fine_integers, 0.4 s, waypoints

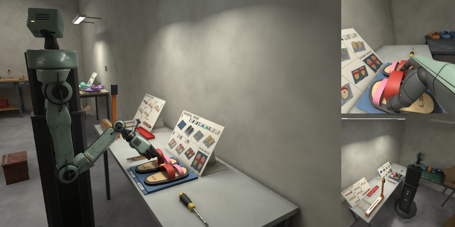R 174 455 91, 1 67 -74, 100 -2 0, 60, tips 20 3 149, 20 109 150, 8 54 76, -14 52 67. Base. Camera 1203 -53 644, -84 48 -26, 50 87 1
17367,45455,9090,-18067,-17826,-7031,5992,1996,277,14913,2012,10926,15047,807,5431,7596,-1414,5209,6695,0,0,0

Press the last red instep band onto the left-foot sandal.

16857,45385,7477,-17828,-17865,-6951,4534,2161,3916,14622,2282,7214,14746,809,5350,7649,-1417,5213,6688,-70,-1,1
